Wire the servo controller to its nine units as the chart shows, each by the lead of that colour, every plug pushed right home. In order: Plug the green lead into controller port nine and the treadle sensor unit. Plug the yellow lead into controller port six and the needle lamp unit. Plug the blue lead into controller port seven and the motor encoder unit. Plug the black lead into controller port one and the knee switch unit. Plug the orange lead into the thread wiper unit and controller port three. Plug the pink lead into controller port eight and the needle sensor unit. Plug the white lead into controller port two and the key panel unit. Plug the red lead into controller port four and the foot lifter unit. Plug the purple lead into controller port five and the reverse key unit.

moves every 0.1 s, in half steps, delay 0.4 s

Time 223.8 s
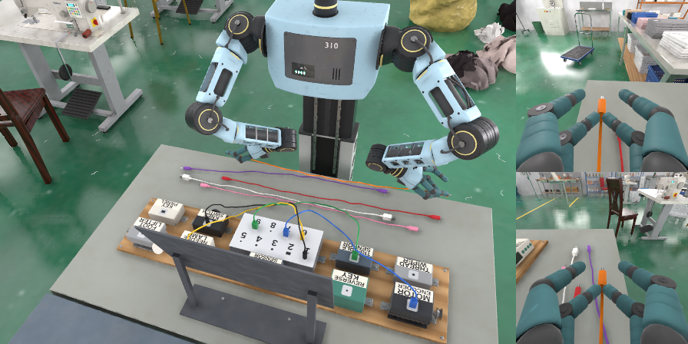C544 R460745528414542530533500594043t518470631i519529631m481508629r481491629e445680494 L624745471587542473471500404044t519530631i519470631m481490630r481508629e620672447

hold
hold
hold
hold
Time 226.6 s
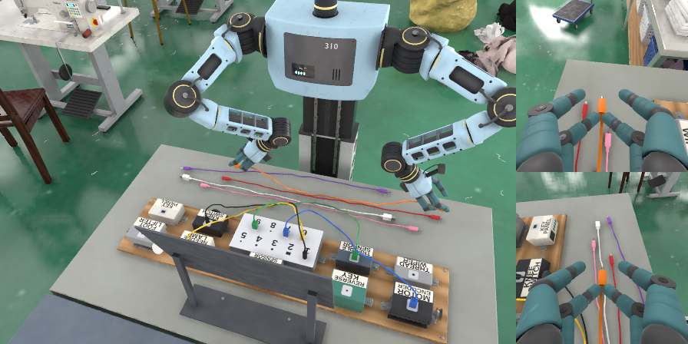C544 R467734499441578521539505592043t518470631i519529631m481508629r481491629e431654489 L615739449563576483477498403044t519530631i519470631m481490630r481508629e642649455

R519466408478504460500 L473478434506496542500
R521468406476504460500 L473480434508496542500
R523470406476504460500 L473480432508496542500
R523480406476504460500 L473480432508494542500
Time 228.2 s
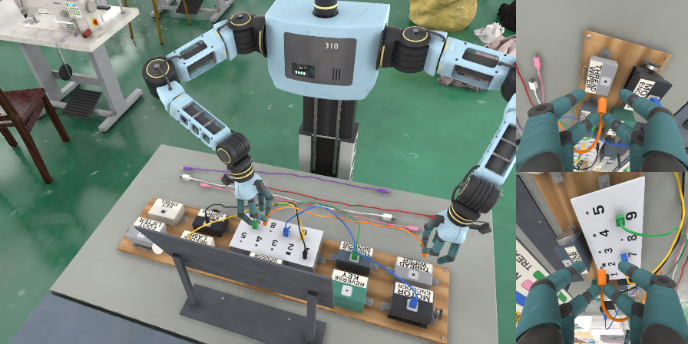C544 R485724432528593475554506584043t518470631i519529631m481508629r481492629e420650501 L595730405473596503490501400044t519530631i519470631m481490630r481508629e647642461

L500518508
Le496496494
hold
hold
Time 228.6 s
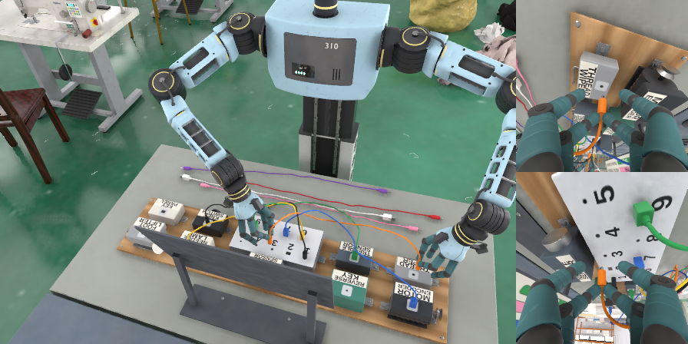C544 R486738428540585467556505582043t518470631i519529631m481508629r481492629e422659502 L594743403458591505492502400044t519530631i519470631m481490630r481508629e643647456

hold
hold
L500498502
hold
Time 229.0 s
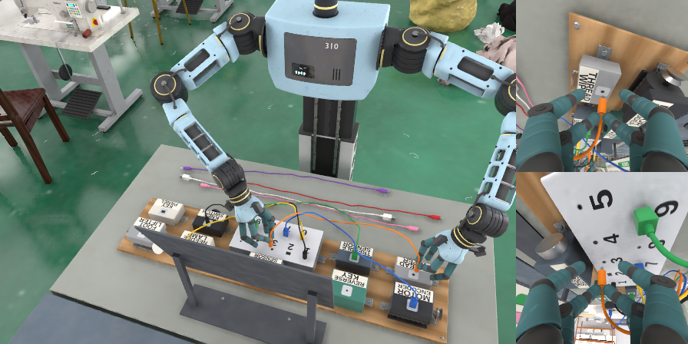C544 R487741428540585467557505582043t518470631i519529631m481508629r481492629e422661502 L595746404458591505492502400044t519530631i519470631m481490630r481508629e642648456

R500504504502498498500 L498502502502500500500
R504510502506498496500 L496510502506498502500
R506516500 L494516500508498502500
R504516500504500498500 L496518500
R502516502 L498516500
R500516504e506500492 L498516504
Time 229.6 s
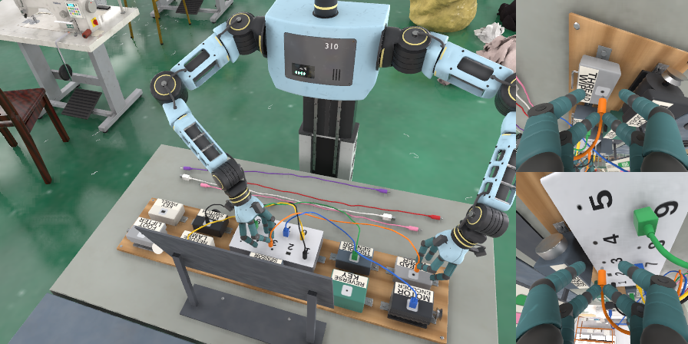C544 R487742429541585468556504583043t518470631i519529631m481508629r481492629e423661502 L594746403458591505492502400044t519530631i519470631m481490630r481508629e641648455

R500514504e506502492 L500512504
R498508502500500500500
L500504502
hold
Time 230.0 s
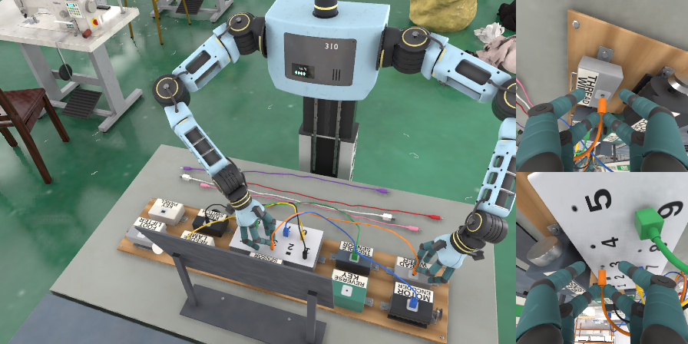C544 R488745428542586470556501583043t518470631i519529631m481505628r481495628e424663501 L594749403457590508493506400044t519530631i519470631m481490630r481508629e639650453

hold
hold
Rm500498500r500502500
Rm500507503r500493503
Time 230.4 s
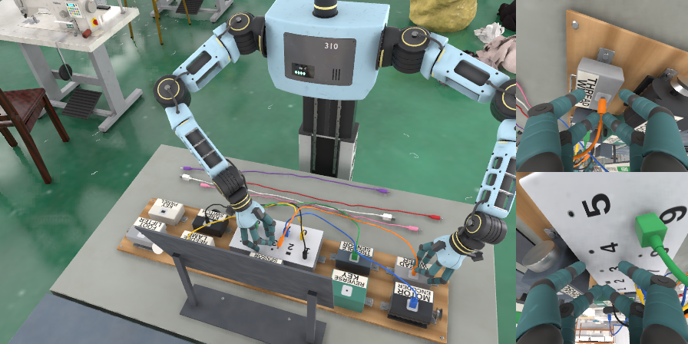C544 R487746429542586470556501583043t518470631i519529631m481505628r481494628e425663500 L594750403457590508493505400044t519530631i519470631m481490630r481507629e639650453

hold
hold
hold
hold
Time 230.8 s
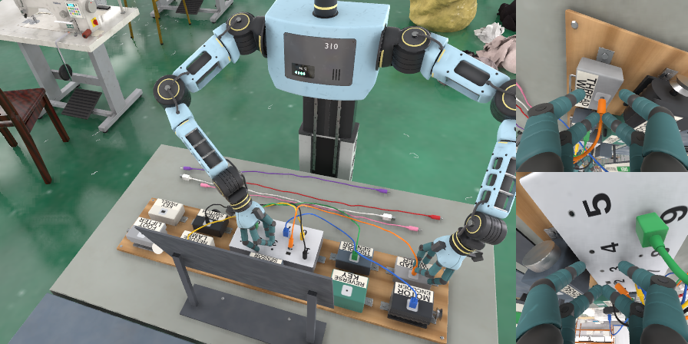C544 R487746428542586470556501583043t518470631i519529631m481507630r481493629e425663500 L594750403457590508493505400044t519530631i519470631m481490630r481507629e639651453

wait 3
L500508502
L500514502
L500524504
L500530504
L500528504
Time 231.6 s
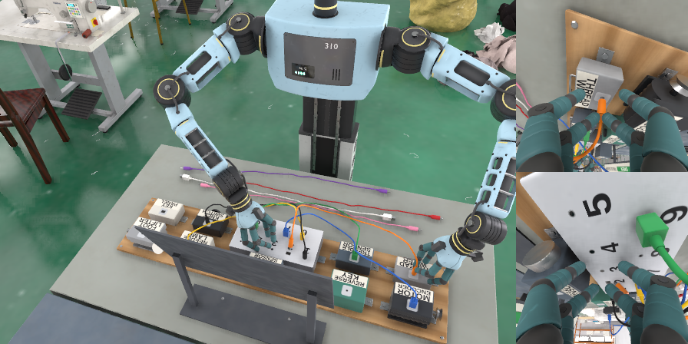C544 R487746428542586470556501583043t518470631i519529631m481512631r481488631e425663500 L594750403457590508493505400044t519530631i519470631m481490630r481507629e639651453

hold
hold
hold
L500506504
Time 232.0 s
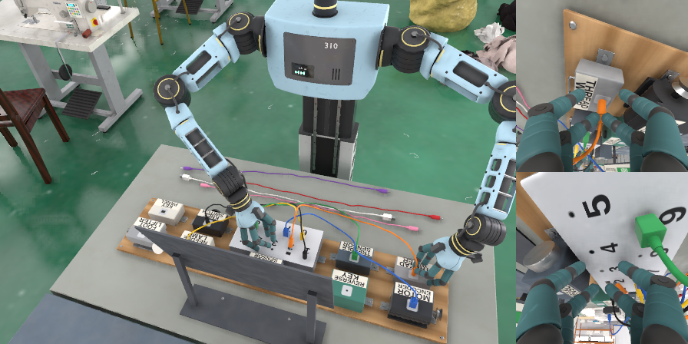C544 R487746429542586470556501583043t518470631i519529631m481512631r481488631e425663500 L594753403456589508493505400044t519530631i519470631m481489629r481507628e638652452

L500498504
L500496504
hold
R500498504
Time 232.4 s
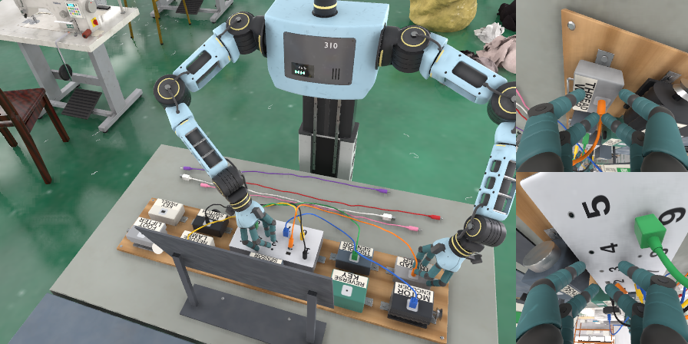C544 R487746429542586470556501583043t518470631i519529631m481512631r481488631e425663500 L594753403456589508493505400044t519530631i519470631m481490629r481507627e638652452

hold
hold
Lm500496500r500508501
Lm500493500r500511501
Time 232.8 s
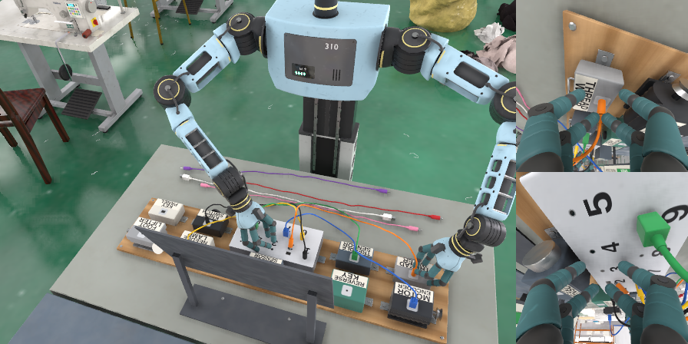C544 R487746428542586470556501583043t518470631i519529631m481512631r481488631e425663500 L594752403457590508493505400044t519530631i519470631m481490629r481507628e639651452

Lm500492499
Lm500495500r500508501
Lm500501501r500500501
Lm500504502r500496501
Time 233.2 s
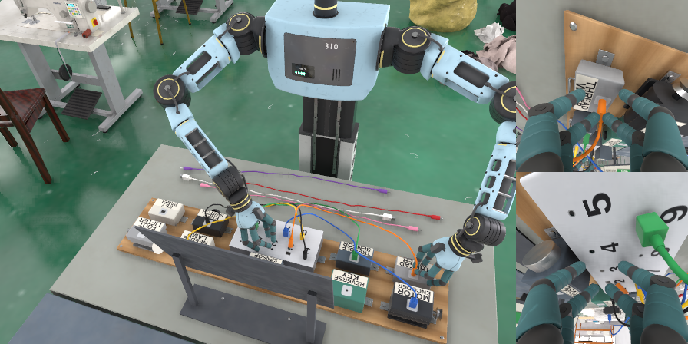C544 R488746428542586470556501583043t518470631i519529631m481512631r481488631e425663500 L594752403457590508493506400044t519530631i519470631m481489629r481510628e639651452

Lr500495501
Lm500503501r500496501
hold
hold
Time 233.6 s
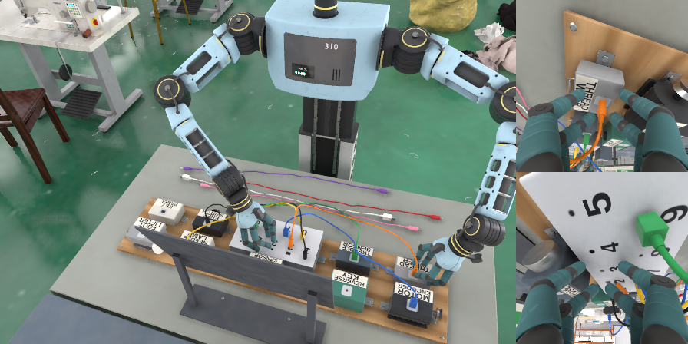C544 R488746428542586470556501583043t518470631i519529631m481512631r481488631e425663500 L594752403457590508493506400044t519530631i519470631m481485630r481517630e639651452

Lm500502500
hold
Lm500503500
Lm500503499
Lm500504499
L498498500r500499500
Lm500503498r500498500
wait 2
L498498502
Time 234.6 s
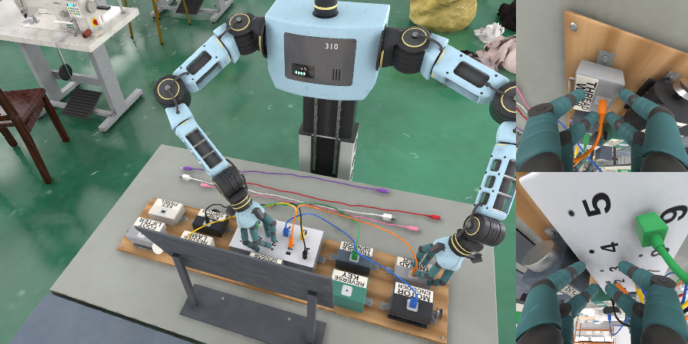C544 R488746428542586470556501583043t518470631i519529631m481512631r481488631e425663500 L594752403457590508493506400044t519530631i519470631m481488631r481513631e639651452

Lr500499499
Lm500502500
R496488506
R488466510500498500500 Lm500501501r500500499
R484454512498490504500
R486454510496478510500 Lm500500501r500501500
R490466506492468514500
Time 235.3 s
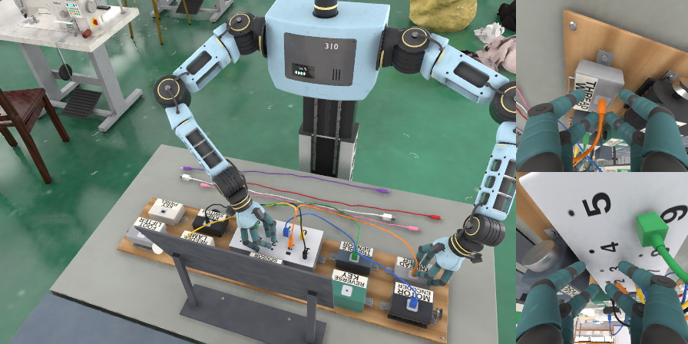C544 R488746428542586470556501583043t518470631i519529631m481512631r481488631e424662500 L594752403457590508493506400044t519530631i519470631m481488631r481512631e639651452

R494474500492464516500
R498480498492462516500 Lm500500499r500500501
R502484498492460518500
R504486498490460518500 Lm500500498
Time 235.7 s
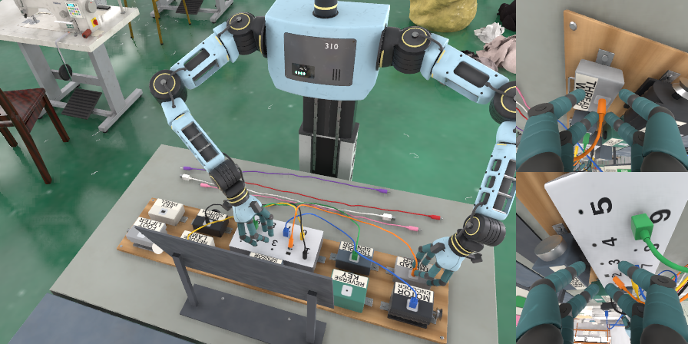C544 R485740430542586471552504586043t518470631i519530631m481512631r481488631e422659502 L594752403457590508493506400044t519530631i519470631m481488631r481512630e639651452

R508486496490462518500 Lm500500498
R510488496490462518500
R512488496492462518500 Lm500501500
R514490496492462516500 Lm500501501
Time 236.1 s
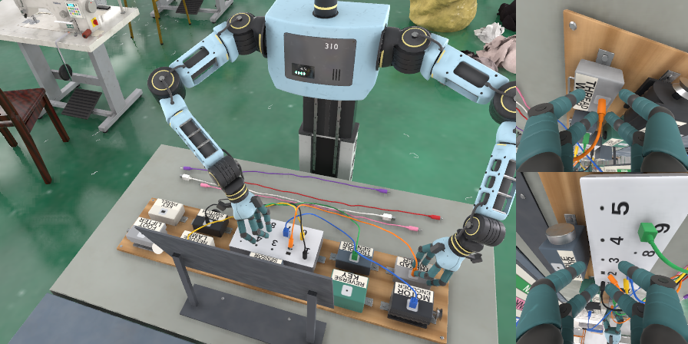C544 R485736430539589476530512595043t518470631i519529631m481512631r481488631e422656500 L594752403457590508493506400044t519530631i519470631m481487631r481513631e639651452

R516492496490462516500
R518492494490462516500e520488472 Lm500501502
R518492494490462518500e522486470
R520492494490460518500e524484468 Lm500501502
